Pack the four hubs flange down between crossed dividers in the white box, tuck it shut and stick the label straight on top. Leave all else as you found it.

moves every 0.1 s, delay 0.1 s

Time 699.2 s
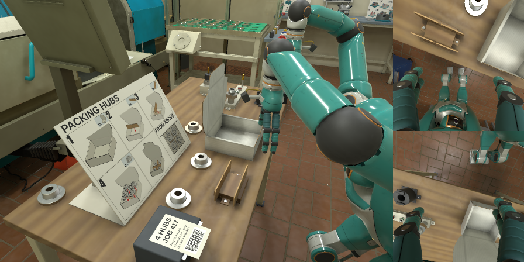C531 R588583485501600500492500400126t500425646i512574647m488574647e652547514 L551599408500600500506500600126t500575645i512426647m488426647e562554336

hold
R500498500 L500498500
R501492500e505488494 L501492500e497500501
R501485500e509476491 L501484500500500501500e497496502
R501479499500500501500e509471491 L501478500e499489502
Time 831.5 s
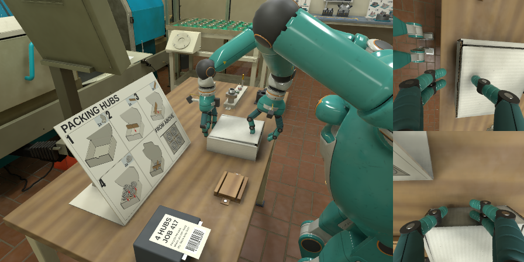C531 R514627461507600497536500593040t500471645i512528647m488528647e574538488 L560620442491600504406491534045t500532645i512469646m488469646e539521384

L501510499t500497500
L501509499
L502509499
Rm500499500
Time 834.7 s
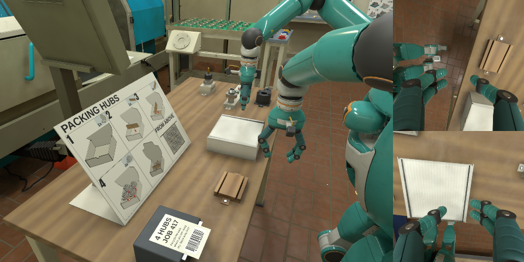C531 R551603465500600500517500599043t500469645i512529647m488529647e609514500 L566606386502600500401502516042t500531646i512471647m488471647e570517318

B460500546
B473500531
B488500514
hold
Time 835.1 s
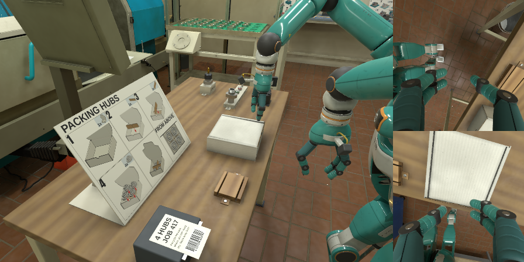C531 R557603451499600501507499600043t500469645i512529647m488529647e611514492 L581606374501600500400501506042t500531646i512471647m488471647e591517307

hold
hold
hold
hold
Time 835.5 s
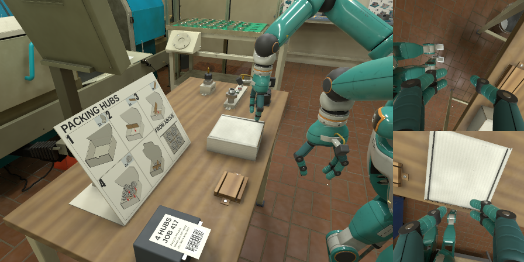C531 R556604452500600500507500600043t500469645i512529647m488529647e611514492 L579606375502600500400502506042t500531646i512471647m488471647e590517308

hold
hold
hold
hold
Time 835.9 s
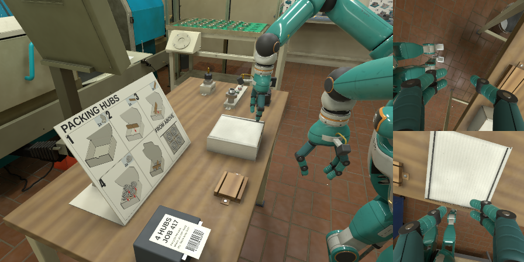C531 R556604452500600500507500600043t500469645i512529647m488529647e611514492 L579606375502600500400502506042t500531646i512471647m488471647e590517308

R489491503500504501500t500502500i500499500m500499500 L493499492505502509500t500496500i500504500m500504500
R474485508499509501500t500504499i500497499m500497499 L483500483511504518500t500494500i500505500m500506500
R461490512499514500500t500501500i500499500m500499500 L472507474513504522500i500505500
R454501514500516499500 L463514468513504524500t500495499i500504499m500504499
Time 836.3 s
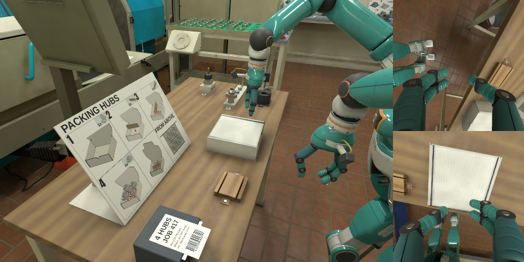C531 R546600455499600499520501598039t500472645i512527646m488528646e608516490 L571607368480597513403479509033t500526646i512475647m488476647e596519295

R457506513500513499500 L457516466512503525500t500488496i500509497m500509497
R468507510500509499500 L454514466510502526500t500499500i500501500m500501500
R483504506501505500500 L454510466508502527500m500498501
L454506464506502527500e522528470
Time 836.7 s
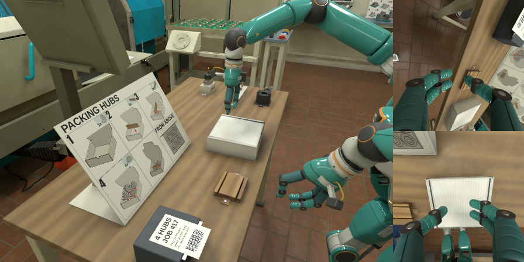C531 R531602460501600500534500594041t500471645i512528647m488528647e599524484 L551613354446579528418443507025t500521645i512478646m488479646e606532275

L455504461503502525500e520524476
L458504462501502521500
L468505471500502515500t500501500e512527485
L478504480499501510500e512531485
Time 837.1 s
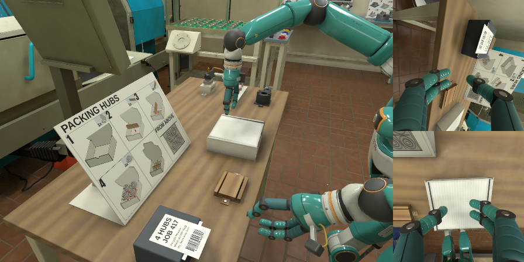C531 R531602460500600500534500594041t500471645i512528647m488528647e599524484 L533614339426559533440421508029t500524645i512477647m488477647e613542267

R500500500 L483505483499500507500e511534487
L484505484499501507500e511533489
L484506485499501507500e510532491
Re501497498 L484506488498501508500e510537493
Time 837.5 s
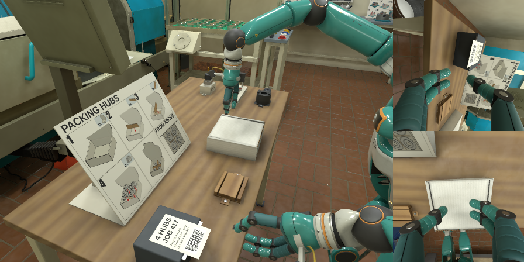C531 R531602460500600500534500594041t500471645i512528647m488528647e599524484 L526616332421552533448415510030t500524645i512477647m488477647e618556262

L484508489497502509500e511545495
L484509488497502509500e512548498
L487508489498501508500e510541500
L493504494e506522501
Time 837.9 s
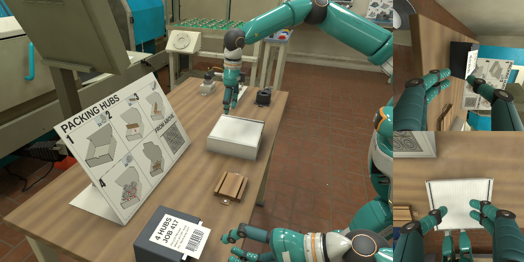C531 R531602460500600500534500594041t500471645i512528647m488528647e599523483 L519620327416543533460410515030t500524645i512477647m488477647e622575261

L498501499e501507501
hold
hold
hold
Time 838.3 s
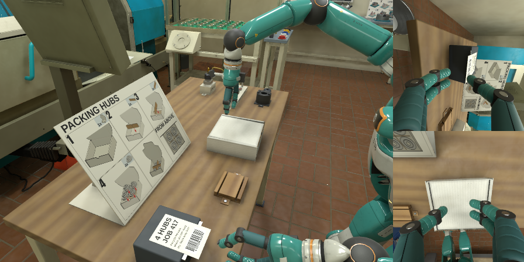C531 R531602460500600500534500594041t500471645i512528647m488528647e599523483 L518620326416542533461409515030t500524645i512477647m488477647e623577261

hold
hold
L491500505e493507505
L482501509e486513510
L479501509e485515511
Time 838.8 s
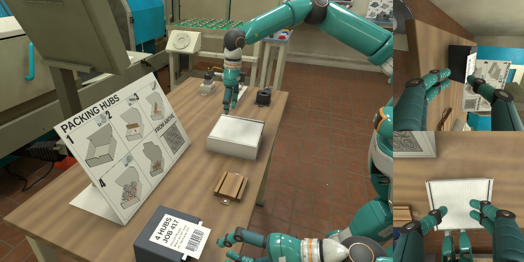C531 R532602460500600500534500594041t500471645i512528647m488528647e599523483 L516620328415542533461409515030t500524645i512477647m488477647e620579263

L480501508499500500500e486514512
L483500507e488513511
L484498507e490511510
L486502506e490509510
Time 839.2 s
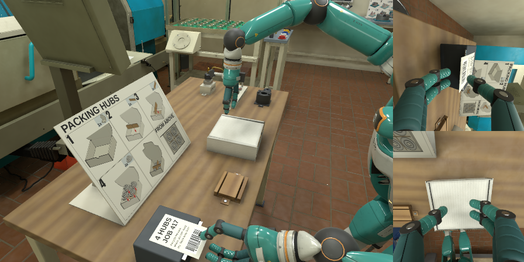C531 R531602460500600500534500594041t500471645i512528647m488528647e599523483 L507620331416543533460410516030t500524645i512477647m488477647e614585268

L486498506e490503508
L492500503
hold
hold
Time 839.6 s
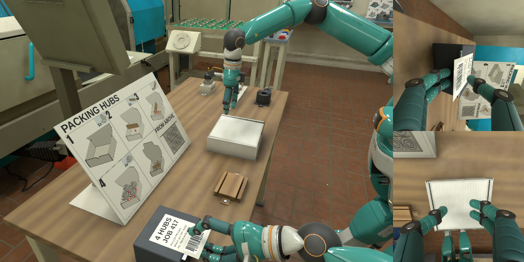C531 R531602460500600500534500594041t500471645i512528647m488528647e599523483 L503621333416543533460410516030t500524645i512477647m488477647e611586270

Lt500496500i500504500m500505500
Lt500495500i500505500
Lt500495500i500505500m500506500
Lt500495500i500505500m500506500
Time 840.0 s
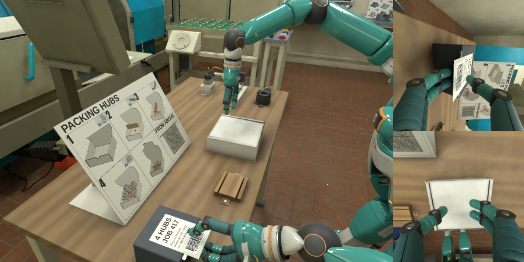C531 R531602460500600500534500594041t500471645i512528647m488528647e599523483 L503620333416543532460409516022t500521645i512481647m488481647e611586270

Lt500495500i500505500m500506500
Lt500495500i500505500m500506500
Lt500495500i500505500m500506500
Lt500495500i500505500m500506500
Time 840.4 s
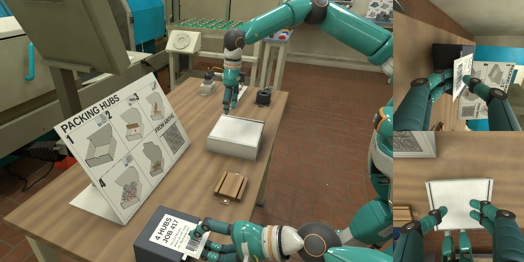C531 R531602460500600500534500594041t500471645i512528647m488528647e599523483 L503620333416543532461409516011t500515645i512486647m488487647e611586270

Lt500495500i500505500m500506500
Lt500495500i500505500m500506500
Lt500495500i500505500
Lt500499500i500501500m500502499
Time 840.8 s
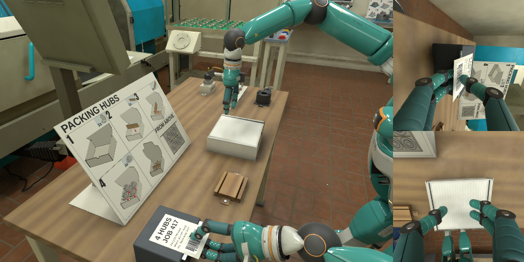C531 R531602460500600500534500594041t500471645i512528647m488528647e599523483 L503620333416542532461409516000t500510646i512492647m488493648e611586270

Lt500496497i500502498m500505497
Lt500492496i500505497m500508496
Lt500489495i500507497m500510496
Lm500509496
L505496498
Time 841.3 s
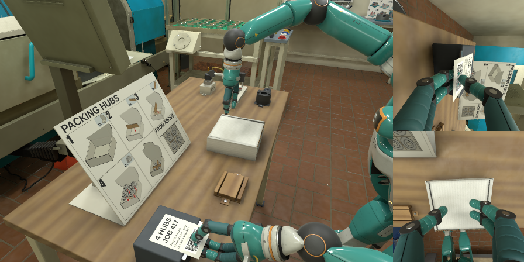C531 R531602460500600500534500594041t500471645i512528647m488528647e599523483 L503620333416542533461409516000t500508645i512494646m488494647e611586270

L510492496m500509496
L514487495i500506497m500510496
L516483493
L516478493
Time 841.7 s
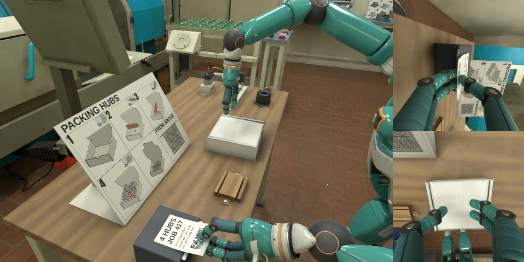C531 R531602460500600500534500594041t500471645i512528647m488528647e599523483 L508615331415542532461409516000t500507645i512494646m488495647e615582266

L517477495
L516476501500500497500
L515477509500501494500e500474495
L512481523500501494500e489483504
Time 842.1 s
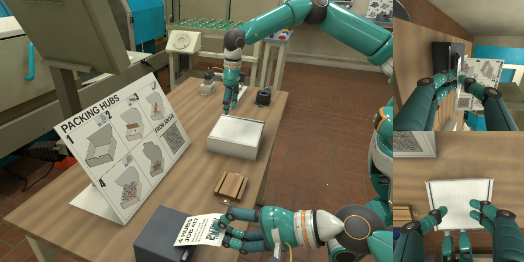C531 R531602460500600500534500594041t500471645i512528647m488528647e599523483 L515604331417546533457411516000t500507645i512494646m488495647e618572262

L508486537499500494500e478497512
L507487547499500494500
L507490552499500494500
L509489556499500495500
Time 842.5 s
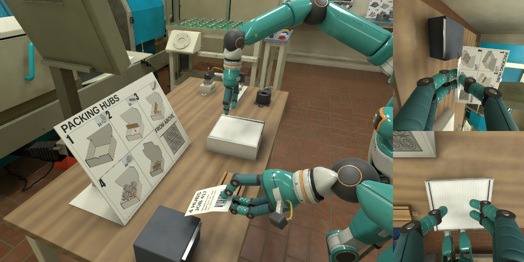C531 R531602460500600500534500594041t500471645i512528647m488528647e599523483 L519599351422553532449415517000t500507645i512494646m488495647e606574271

L512493558499500496500e462510538
L515497560500500497500e464510542
L517499560e468512546
L519502559500499500500e472514548
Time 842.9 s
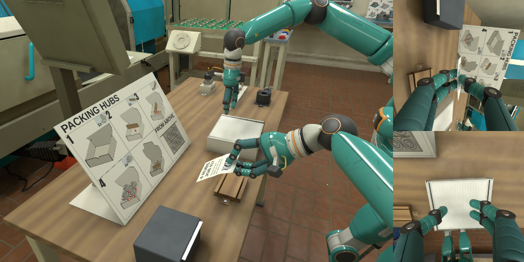C531 R531602460500600500534500594041t500471645i512528647m488528647e599523483 L525597377424557532445418517000t500507645i512494646m488495647e591579289

L521504560500500501500e474514552
L521506558500500502500e479513553
L520506558500500503500e483511555
L520505559500500503500e487508558
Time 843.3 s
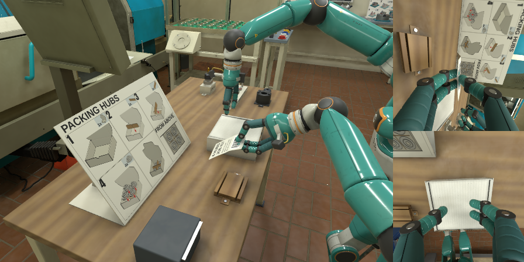C531 R531602460500600500534500594041t500471645i512528647m488528647e599523483 L534599403422555531448416516000t500507645i512494646m488495647e581585313

L520507558500500502500e491504558
L520506559501500503500e491487556
L519506559501500504500e490469556
L518506558500500504500e494461558
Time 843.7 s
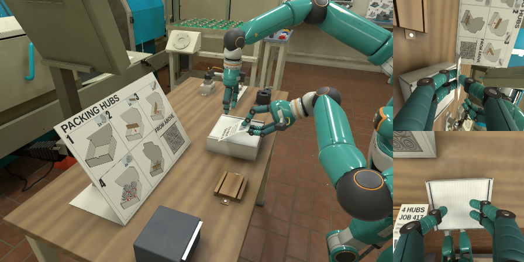C531 R531602460500600500534500594041t500471645i512528647m488528647e599523483 L543601430420550532452414515000t500507645i512494646m488495647e577579339

L517507555500500504500e502462559
L515506548501500506500e508468554
L512506537501500507500e510479543
L506504520e507490524
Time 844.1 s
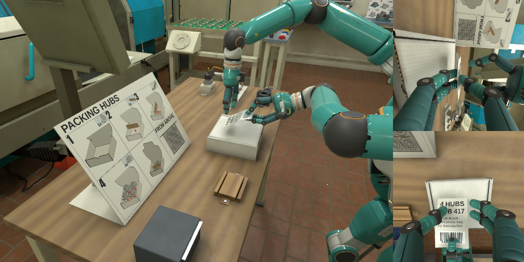C531 R532602460500600500534500594041t500471645i512528647m488528647e599523483 L550604453415542532461409515000t500507645i512494646m488495647e580566362

L501501506e502496507
hold
hold
hold
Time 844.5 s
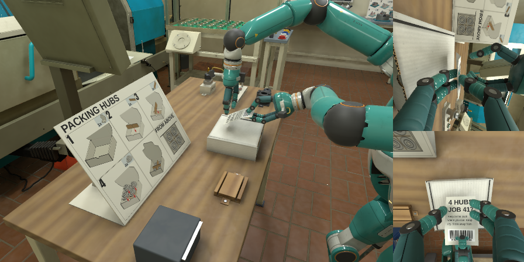C531 R531602460500600500534500594041t500471645i512528647m488528647e599523483 L550604453415542532460409515000t500507645i512494646m488495647e580565364

hold
hold
R500506501t500504500i500496500m500496500 L498506501e501497503
R500512501t500507500i500493500m500493500 L495512502500499500500e502493507
R501514501t500507499i500494499m500494499 L495513502e503494508
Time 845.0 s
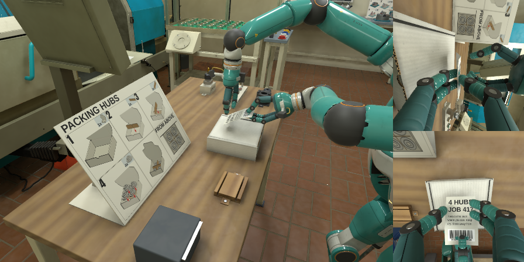C531 R531604460500600500534500594037t500473645i512526647m488527647e599524483 L549606453415542532460409514000t500507645i512494646m488495647e581563365

R501513501499501500500t500502500i500497500m500498500 L496511501500499500500e502497506
R500512501t500504500i500495500m500496500 L498509501e502498505
R501514501 L500511500e502499504
R500513500m500496500 L501509499e502497504
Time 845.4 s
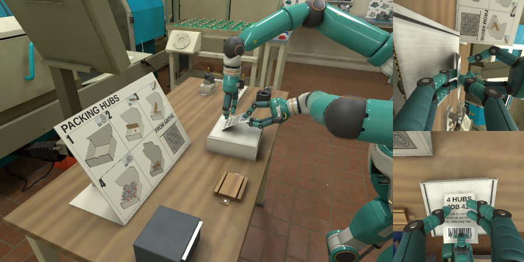C531 R532610461500600500535500594026t500478645i512521647m488522646e598527484 L548611454415542531460409514000t500507645i512494646m488495647e581562368

R501514501t500509497i500493498m500493498 L502509499e502498504
R500513501t500501500i500499500m500498500 L501505500e501499503
R500511501t500507498i500494499m500495499
R501508501t500497502i500502501m500502501
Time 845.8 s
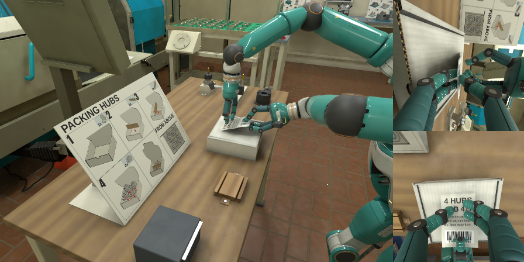C531 R532615461500600499535500594016t500484644i512516646m488517646e597529484 L549614454415542531460409514000t500507645i512494646m488495647e582561369

hold
Ri500504501
hold
R499501500t500499500i500501500
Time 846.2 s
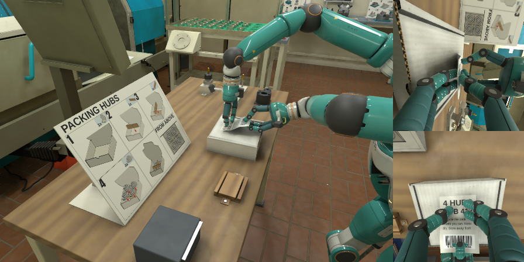C531 R532617461500600499535500594019t500482646i512517647m488518646e597529484 L549614454415542531460409514000t500507645i512494646m488495647e582561368

R499506500
R500511499501501500500
R500510500
R500508500
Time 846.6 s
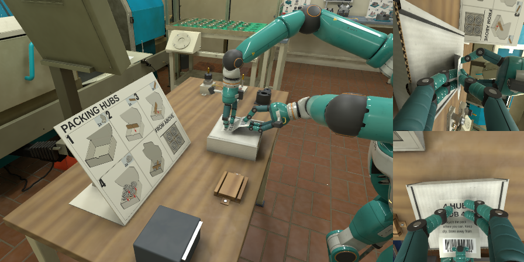C531 R532620461500600500536500593020t500481646i512518646m488518646e596531484 L549614454415542531460409514000t500507645i512494646m488495647e582561368

R500508500
R500509501
R500510501
Ri500501501m500500501 L499500500
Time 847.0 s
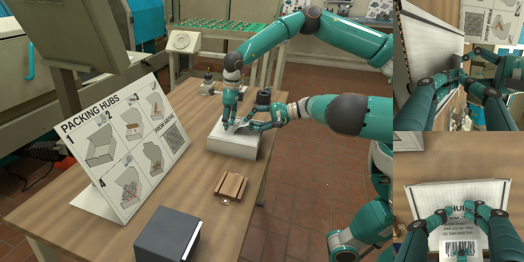C531 R532620461499600500536500593020t500481645i512518646m488518646e596531484 L549614454415542531460409514000t500507645i512494646m488495647e582561368

Rt500499501
hold
R500511501
Rt500498501i500501502
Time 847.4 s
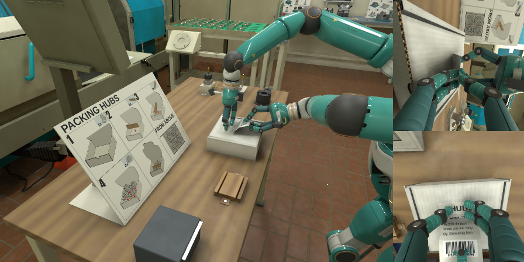C531 R532620461499600500536500593020t500482645i512518646m488518646e596531484 L549614454415542531460409514000t500507645i512494646m488495647e582561368

Lt500493497i500504499m500508496
Lt500498499i500501500m500503499
Lt500501500i500499500m500499500
R500510501 Lt500502500i500498500m500498500
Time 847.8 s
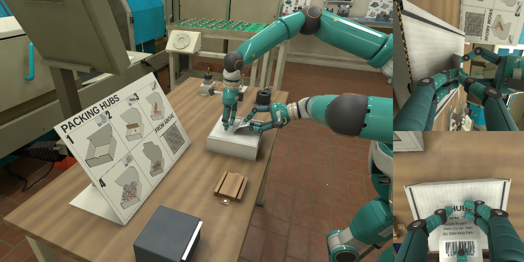C531 R532620461499600501536500593019t500481645i512517646m488518646e596531484 L549614454415542531460409514000t500508645i512493646m488494647e582561368

Lt500503500i500497500m500496500
Rt500498501i500502502 Lt500504500i500496500m500495500
Rm500501501 Lt500506500i500493500m500490500
Lm500490499
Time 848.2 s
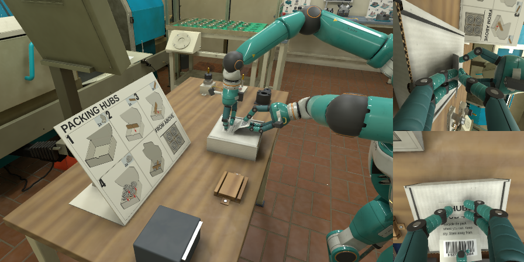C531 R532620461499600501536500593019t500481645i512517646m488518646e596531484 L549614453415542531460409514004t500512645i512490646m488491647e582561368

Lm500491499
Ri500503502 Li500498500
Li500499500
L502500500m500498501e500496502
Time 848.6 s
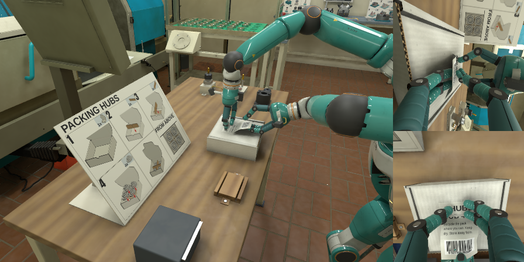C531 R532620461499600501536500593019t500481645i512517646m488518647e596531484 L549614453415542531460409514015t500515645i512484647m488482646e582561368

L504500499m500499501e501492503
Ri500504502 L505500498m500501501e501491503
Rm500502501 L506499498i500503499m500504500e502491503
L508500497e502491504
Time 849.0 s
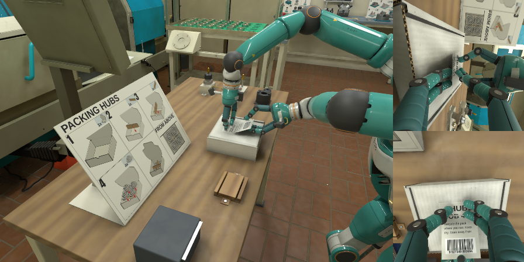C531 R532620461499600501536500593019t500481645i512517646m488518647e596531484 L550614453415542531461409514018t500516645i512480648m488480647e582558369

Rt500497501 L509499497i500505497m500505499e502490504
L510499497i500505498m500506499e502490504
L512496496i500506497m500506498e502488504
L519491493i500506497m500507498e501487502
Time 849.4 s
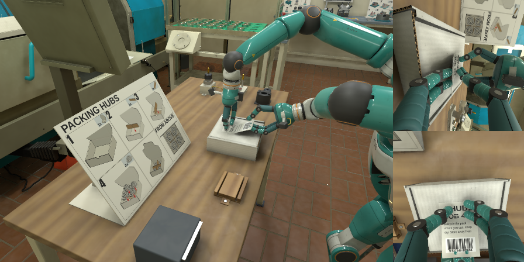C531 R532620461500600501536500593019t500481645i512517646m488518647e596531484 L553613452414541531461409514016t500516645i512482648m488482648e583554371

Ri500505502 L526487491i500506497m500507497e501488500
R501510502 L528485491
Rt500499501m500504502 L522487492
Rm500502501 L512494496m500499500
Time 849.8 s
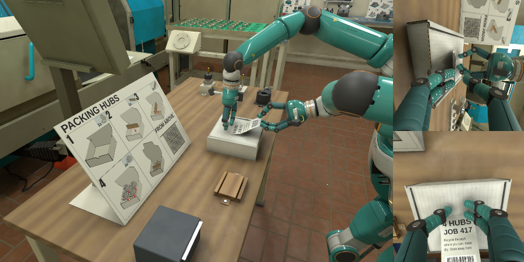C531 R532620460499600501536500593021t500480646i512518647m488518647e596531483 L563608448415542531461409514011t500516645i512487645m488488646e583549370

R501511501t500500501 L503498499500499500500i500499500m500497501
R501512502
R501512502 Li500498501
L498501501i500498501
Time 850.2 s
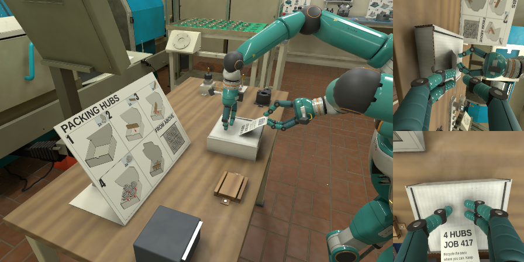C531 R532620460499600500536500593021t500480646i512518647m488518647e596531484 L565606447414542531461409513012t500516645i512487645m488486646e583549371

Li500498501
L498501502i500498501
Rm500501500 L497502502i500498501
Rt500499500
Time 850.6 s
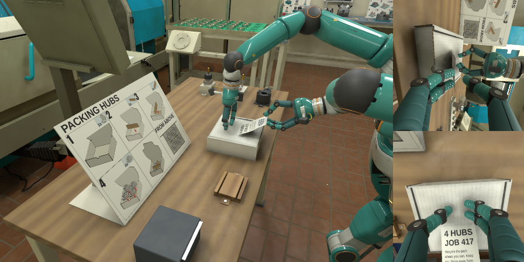C531 R532620460499600500536500593021t500480646i512518647m488518647e596531484 L565607447414542530460409513013t500516645i512485646m488486647e583549371

Rt500500499 L498501501
R501511502
R501511502
R501508502 Lt500496500m500505500
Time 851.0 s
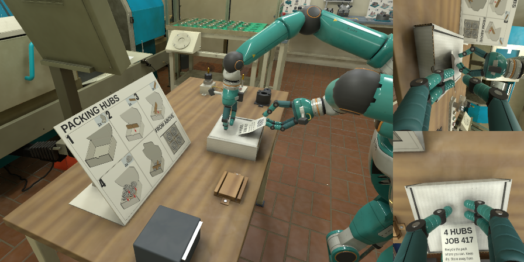C531 R532620460499600501536500593021t500480645i512518646m488518646e596531484 L565607448414542531460409513013t500516645i512484647m488486647e583549371

R501501502t500503500i500499501m500499500 L499502501
R501493502t500504499i500498500m500497500 L500503500t500496500m500505500
R501485501t500501500i500501500m500500501 L501503500t500496500m500505500
R500480499m500501501 Lt500496500m500505500
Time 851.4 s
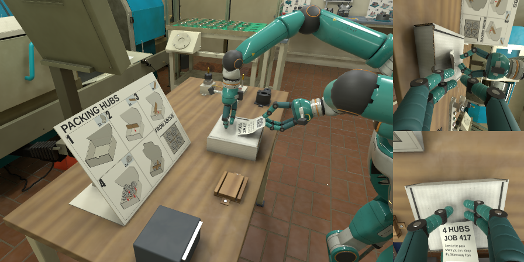C531 R532616461500600501536500593017t500483645i512517646m488517647e597529484 L565608448414542531460409514006t500511645i512484647m488491647e583550371

R500482499t500498501m500501500 L501503499t500496500m500505500
R500486500 L501504499t500496500
R500493500 Lt500499499i500502499m500501499
Lt500498499i500504499m500502499
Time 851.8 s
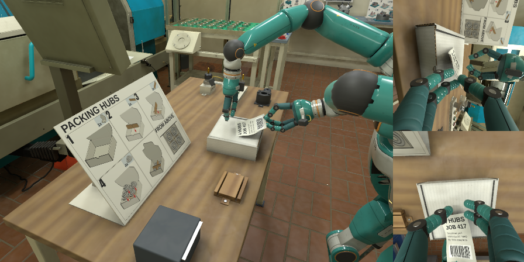C531 R532610461500600500536500593020t500481646i512518646m488517647e598527484 L565608448414542531461409514000t500507645i512484647m488495647e583550371

R500501500
Lt500497499i500504499m500503499
Lt500498499
Lt500499500i500501500m500501500
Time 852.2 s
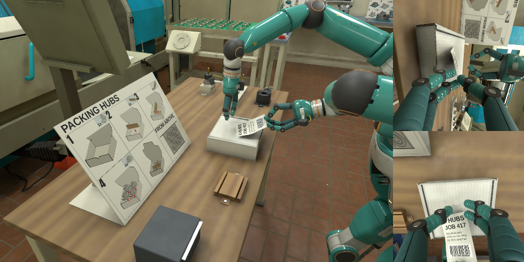C531 R532610461500600500536500593020t500481646i512518646m488518647e598527484 L565608447414542531460409514000t500505644i512489645m488496646e583550371

hold
hold
Lm500502499
hold
